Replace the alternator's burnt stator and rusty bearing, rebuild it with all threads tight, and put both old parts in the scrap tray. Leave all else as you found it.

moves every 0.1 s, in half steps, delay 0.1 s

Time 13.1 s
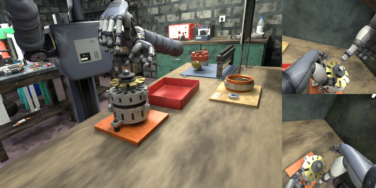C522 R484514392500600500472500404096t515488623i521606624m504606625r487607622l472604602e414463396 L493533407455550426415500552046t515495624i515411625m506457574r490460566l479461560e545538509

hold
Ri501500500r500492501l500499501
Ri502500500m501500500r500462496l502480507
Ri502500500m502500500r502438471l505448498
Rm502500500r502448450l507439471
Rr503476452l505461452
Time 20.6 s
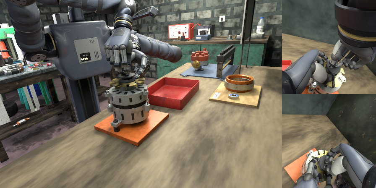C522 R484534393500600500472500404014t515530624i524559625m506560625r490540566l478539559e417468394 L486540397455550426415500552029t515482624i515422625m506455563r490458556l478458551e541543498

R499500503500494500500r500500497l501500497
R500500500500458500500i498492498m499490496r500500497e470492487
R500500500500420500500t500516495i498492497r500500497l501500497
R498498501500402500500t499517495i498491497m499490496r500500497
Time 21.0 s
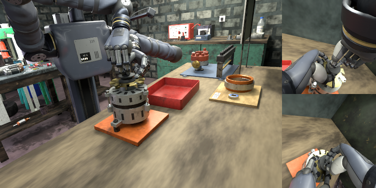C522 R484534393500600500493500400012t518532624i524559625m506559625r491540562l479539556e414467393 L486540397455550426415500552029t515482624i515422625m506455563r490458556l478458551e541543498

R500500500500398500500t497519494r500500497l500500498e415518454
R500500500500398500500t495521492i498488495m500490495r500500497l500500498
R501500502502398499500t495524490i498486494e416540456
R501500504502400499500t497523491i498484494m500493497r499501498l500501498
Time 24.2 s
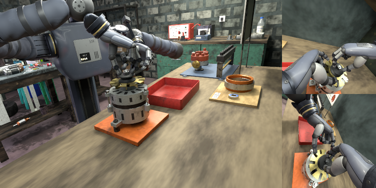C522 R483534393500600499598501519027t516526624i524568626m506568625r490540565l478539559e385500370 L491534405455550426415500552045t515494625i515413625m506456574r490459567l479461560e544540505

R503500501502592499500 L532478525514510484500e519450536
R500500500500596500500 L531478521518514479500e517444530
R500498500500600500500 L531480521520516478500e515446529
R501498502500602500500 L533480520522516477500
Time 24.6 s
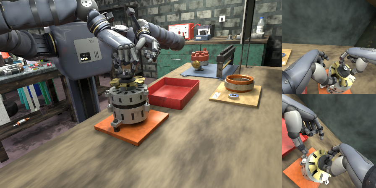C522 R484534393500600500587500451027t516526624i524568626m506568625r490540565l478539560e386489373 L498530411456563436420505560045t515494625i515413625m506456574r490460566l479461560e548530514

R503500501500604500500e580454533 L537480519521516475500
R502500499500604500500 L536482517521518475500
R500500500501602502500 L534482518521518475500
R500502500501602502500e585466552 L534482518521516475500
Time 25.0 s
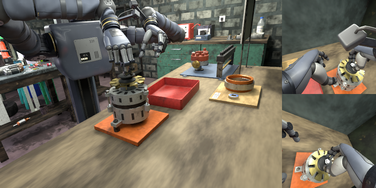C522 R484534393501600500528500404027t516526624i524568626m506568625r490540565l478539560e402480380 L506526416462580453429508570044t515494625i515413625m506456574r490460566l479461560e550520518

R500502500501598502500e575458560 L533482516521516475500
R499498503499564503500 L534482518521518475500
R499498503500524500500 L532482518521518475500
L531482516521516475500
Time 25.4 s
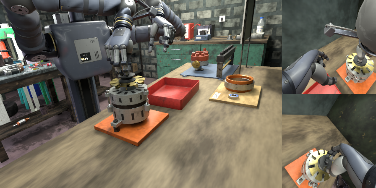C522 R484534394500600499472499404027t516526624i524568626m506568625r490540565l478539560e417474390 L514523420473592471441508580044t515494625i515413625m506456574r490460566l479461560e550514518

L529484515521516475500
L531484516521516475500
L534484518521516475500
L531484516519516476500
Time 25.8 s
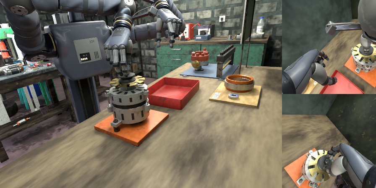C522 R484534393500600500471500404027t516526624i524568626m506568625r490540565l478539560e417474390 L522520425488599489452504588044t515494625i515413625m506456574r490460566l479461560e550509517

L526486514518514479500
L516492509512508487500
R500500500
hold
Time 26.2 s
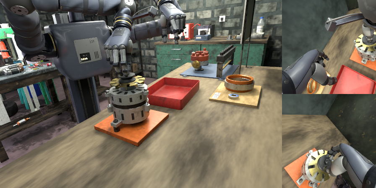C522 R484534393500600500472500404027t516526624i524568626m506568625r490540565l478539560e417474390 L527517428500600500460500592044t515494625i515413625m506456574r490460566l479461560e549505515

hold
R501500502t499503500i500496500m500497500
R501500502500492500500t499504500i500494500m500495500
R501500502500456500500t500504500i500494500m500495500e470492487
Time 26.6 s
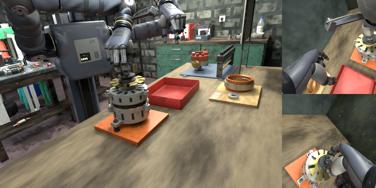C522 R484534394500600500472500404024t515527624i524566626m506566625r490540565l478539560e417474390 L527517428500600500460500592044t515494625i515413625m506456574r490460566l479461560e549505515

R500500500500414500500t500504500i499494500m500495500
R497498499500394500500t500504500i499494500m501500500
R498498501500392500500t500504500i500497499e410520456
R499500503500392500500t500502500i500497499m500497499
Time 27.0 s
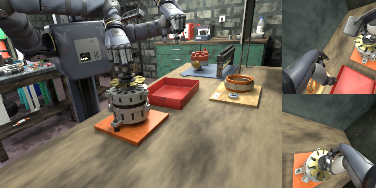C522 R484534394500600500535500406015t515531624i524560626m506563626r490540565l478539560e405475383 L527517428500600500460500592044t515494625i515413625m506456574r490460566l479461560e549505515

R498500501500394500500t500508497i499495498m499494498r500500499l501500499
R497500499500398500500t500514495i498492497m499492497r500500497l501500497e426548467
R499500498502402499500t500516494i498492497m500492497
R499500498502408499500i499492497m500492497r500500497l501500497
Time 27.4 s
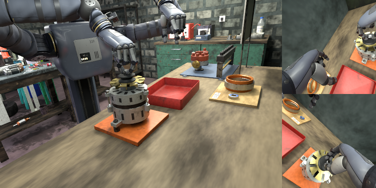C522 R484534394499600499591501459011t516533624i523558625m506561625r491540564l479539558e388483375 L527517428500600500460500592044t515494625i515413625m506456574r490460566l479461560e549505515

R501498497501412497500r500500497
R501498497502414499500l500500498
R501500497502412499500i498493498r500500497l500500498
R502500499500410500500
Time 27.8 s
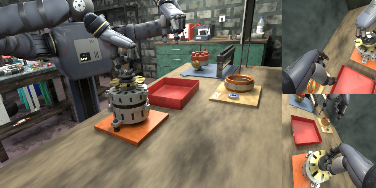C522 R484534394500600499597500524011t516533624i524557625m506561625r491540560l479539555e383495371 L527517428500600500460500592044t515494625i515413625m506456574r490460566l479461560e549505515

R502500499501404502500r499501497l500501498
R502500499501396502500
R504500499503390501500e593518517
R503500501503392501500t499513496i499494498m500494498r500501499l500501499
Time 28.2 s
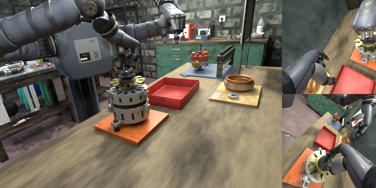C522 R484534394501600499555501583011t516533624i523557625m506561625r490540557l479540553e395504371 L527517428500600500460500592044t515494625i515413625m506456574r490460566l479461560e549505515

R503500503501426502500t499505498i500497499m500497499l500500499
R503500503501470502500t500499500i500501500m500501500r500500501l500500501
Rt500499500i500502500m500502500r500499501
Rt499498500i499503500m500504500
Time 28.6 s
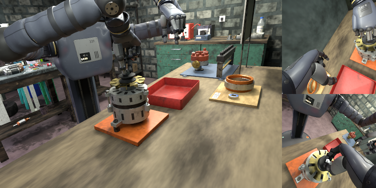C522 R484534394501600500515500599014t517531624i524558625m506561625r490541557l478541552e408505375 L527517428500600500460500592044t515494625i515413625m506456574r490460566l479461560e549505515

Rt499497500i500504500m500505500
R503500501501500502500t498495500i500508500m500505500r500500502l500500502
Rt498495500r500500504
Rr500499504
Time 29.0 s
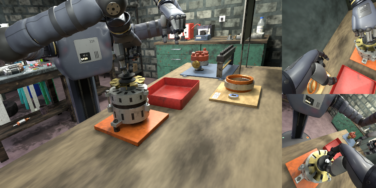C522 R484534394500600500515500599025t516526624i524565625m506567625r490540559l478541554e409505375 L527517428500600500460500592044t515494625i515413625m506456574r490460566l479461560e549505515

Rt499500500r500500502l500500502
R498500501500504500500r500500502
R498500501500538500500r500500502
R499500498500580500500r500500502l500500502e424494477
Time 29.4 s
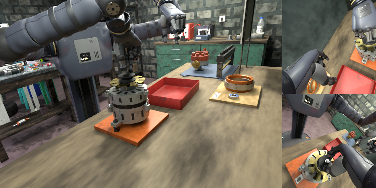C522 R484534394500600500519500598027t515525624i524568625m506568625r490540563l478541556e409505375 L527517428500600500460500592044t515494625i515413625m506456574r490460566l479461560e549505515

R497498499500602500500r500501503l501499503
R496498501500608500500
R499498503501602497500e421462494
R501498502501594497500e440442505
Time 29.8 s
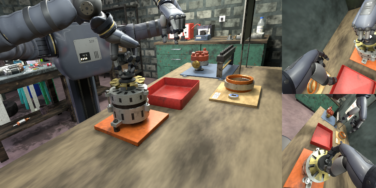C522 R484534394499600500581501558027t515526624i524567625m506568625r490540566l479540559e392503371 L526517428500600500460500592044t515494625i515413625m506456574r490460566l479461560e549505515

R501498502500590500500
R501500502500588500500
R500500500502588499500
R500500500502590499500
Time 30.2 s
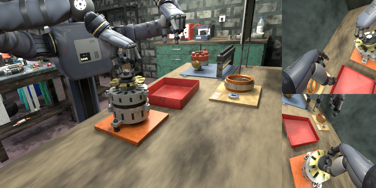C522 R484534394499600500600501495027t515526624i524568625m506568625r490541566l479540559e383490372 L527517428500600500460500592044t515494625i515413625m506456574r490460566l479461560e549505515

R500498500500594500500e537442525
R501498502500600500500
R503498501500606500500e575446537
R503500501500608500500
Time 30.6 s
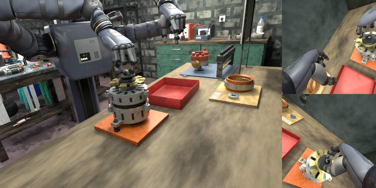C522 R484534394500600501571500430027t515526624i524567625m506568625r490541566l479540559e390479377 L527517428500600500460500592044t515494625i515413625m506456574r490460566l479461560e549505515

R502500499498608501500e595460551
R500502500499610503500e593464558
R501500502501610502500
R499500503501582502500
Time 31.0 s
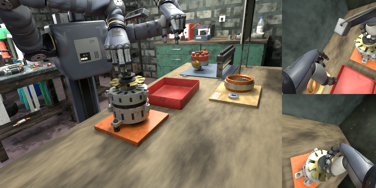C522 R484534393501600500498500400027t515526624i524567625m506568625r490541566l479540559e409470388 L527517428500600500460500592044t515494625i515413625m506456574r490460566l479461560e549505515

R499500503501536502500
hold
Ri500499500
R498500501500500500500t500504500i500495500m500495500
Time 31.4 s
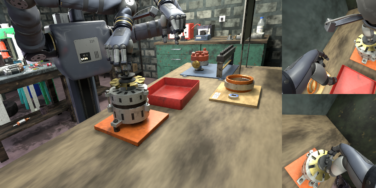C522 R484534394500600500472500404027t515526624i524567625m506568625r490541566l479540559e417470392 L527517428500600500460500592044t515494625i515413625m506456574r490460566l479461560e549505515

hold
Rt500504500i500495500m500495500
Rt500504500i500495500m500495500
Ri500495500m500495500
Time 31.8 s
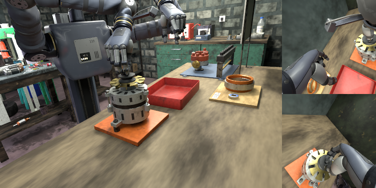C522 R484534394500600500472500404018t515530624i524562625m506563625r490541566l479540559e417470392 L527517428500600500460500592044t515494625i515413625m506456574r490460566l479461560e549505515

Rt500504500i500499500m500501500
Rt500504499i499498499m500498499r500500499
Rt501510497i499495498m499495497r500500497l500500498
Rt501513495i499492497m499492496
R500500500t501510497i499494498m500494497r500500497l501500497
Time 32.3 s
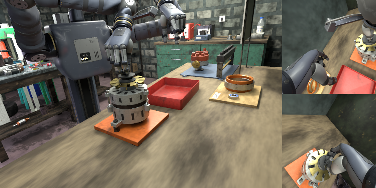C522 R484534394500600500472500404014t515532624i524560626m506561625r490541565l479540559e417470392 L527517428500600500460500592044t515494625i515413625m506456574r490460566l479461560e549505515

R500500500500472500500i499493498m500493498r500500497e480494492
R500500500500428500500r500500497l501501498
R498498501502400499500t500510497r500500497l500500498e419502459
R498500501502392499500
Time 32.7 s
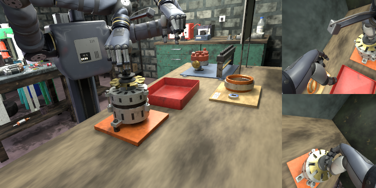C522 R484534394500600500497500400012t515532624i524559625m506560625r490540561l479540556e412470389 L527517428500600500460500592044t515494625i515413625m506456574r490460566l479461560e549505515

R500500500500392500500t501512496r500500497l500500498
R501500502500392500500t501514496i498493498m500492497l500501498e412542455
R501500502500396500500t501516495l500501498
R498500501499404498500r499501498l500501498
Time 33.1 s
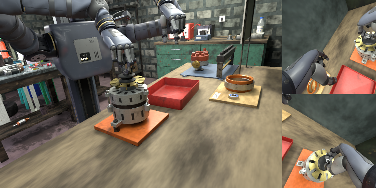C522 R484534394499600500570501429012t515532624i524558625m506560625r491540558l479540553e393476379 L527517428500600500460500592044t515494625i515413625m506456574r490460566l479461560e549505515

R500500500501408497500i499493497e453550475
R500500500500412500500r500501499l500501499
R502500499500412500500e496566478
R502500499500410500500r500502500e515586477
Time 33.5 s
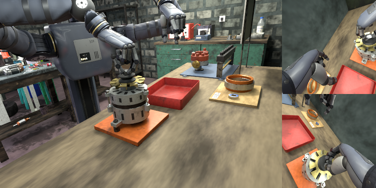C522 R484534394500600500600500491012t515532624i524558625m506560625r490541556l478542551e383487374 L527517428500600500460500592044t515494625i515413625m506456574r490460566l479461560e549505515

R500500500500408500500
R500500500500402500500
R503500501498396501500
R503500501498392501500
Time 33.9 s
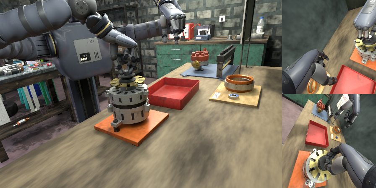C522 R484534394500600500582500557012t516532624i524558625m506560625r490543556l478542551e389502370 L527517428500600500460500592044t515494625i515413625m506456574r490460566l479461560e549505515

R501502502500390500500e595508523
R501500502500410500500t500509497i499496499m500495498
R501500502499454503500t500501500i500499500m500499500
R501500502499486503500t500499500i500501500m500502500
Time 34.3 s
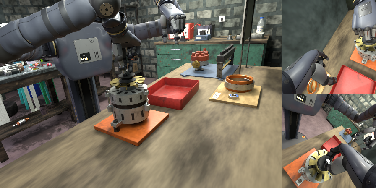C522 R484534394501600501521499598012t516532624i524558625m506560625r490543556l478542551e407505374 L527517428500600500460500592044t515494625i515413625m506456574r490460566l479461560e549505515

Rt499498500i500503500m500503500
Rt499497500i500504500m500504500
Rt499496500i500507500m500507500r500499502l500499501
Rt499496500l501498503
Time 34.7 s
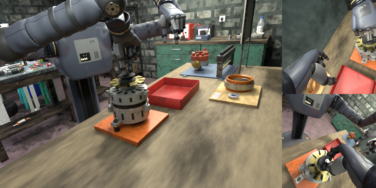C522 R484534394500600501515499599019t516528624i524561625m507563625r490543556l478542551e409505375 L527517428500600500460500592044t515494625i515413625m506456574r490460566l479461560e549505515

Rt499498500m500503500r500498506l501498506
R498500501t499500500i499502500r500499504l500500504
Rl500499502
R500500500498520501500r500500502l500500502
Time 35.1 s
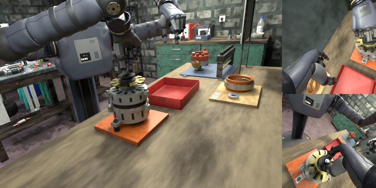C522 R484534394500600500515500599027t515525624i524567625m507568625r490541562l479540556e409505375 L527517428500600500460500592044t515494625i515413625m506456574r490460566l479461560e549505515

R500500500498564501500
R497500499500596500500r500500502e410490475
R496498499501608497500r500500502l500500501
R497498499499606498500
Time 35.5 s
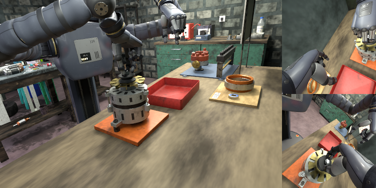C522 R484534394499600500553501585027t515526624i523568625m507568625r490541564l478540558e399504372 L527517428500600500460500592044t515494625i515413625m506456574r490460566l479461560e549505515

R501500502499598498500r500500502e434452500
R503498501501592497500r500499501l501500501
R501498502502590499500e472440512
R498500501502588499500l501499501
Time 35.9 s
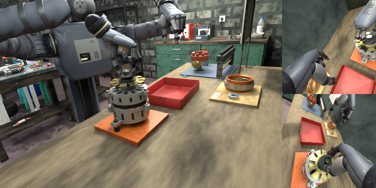C522 R484534394500600499597500525027t515526624i523568625m507568625r490541566l478540559e384495371 L527517428500600500460500592044t515494625i515413625m506456574r490460566l479461560e549505515

R499500503500588500500
R501500502500592500500
R502498499500596500500e548444527
R502500499500602500500
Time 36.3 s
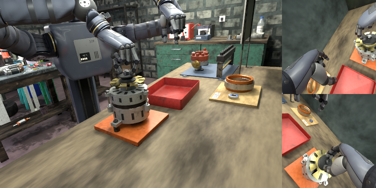C522 R484534394500600500592500460027t515526624i523568625m507568625r490540566l479539560e386484375 L527517428500600500460500592044t515494625i515413625m506456574r490460566l479461560e549505515

R502500499500608500500e585450542
R500500500500610500500
R501498502501610502500e592462556
R501500502501610502500
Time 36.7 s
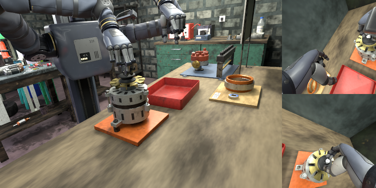C522 R484534394501600500536500407027t515526624i523568625m507568625r490540566l479539560e402473383 L527517428500600500460500592044t515494625i515413625m506456574r490460566l479461560e549505515

R501498502499596503500e578492546
R501500502501554502500
R500500500500518500500
hold
